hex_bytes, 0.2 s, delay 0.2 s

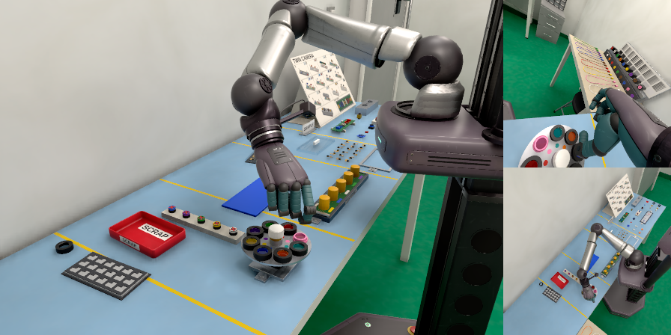R 74 374 618, 8 100 -5, 39 -8 -92, 29, tips 16 16 107, 16 77 107, 6 44 74, -10 40 66, -21 39 59. Base. Camera 517, 0 41 91, 100 0 0

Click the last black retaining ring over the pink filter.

81F7F47F57E87FD7FFB2080080080080080080080080080080080080080080080080D836800
